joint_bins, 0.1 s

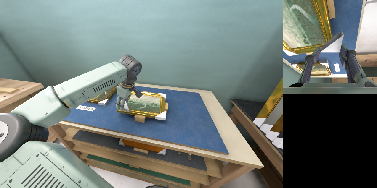R joints -93 109 69 114 82 103 69, 591 276 123, 8 30 -95, -100 7 -7, 57. Torso joints 583. Base. Camera 238 31 480, 77 29 -57, 36 -93 0

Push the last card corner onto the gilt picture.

124 130 134 124 134 130 126 121 128 128 128 128
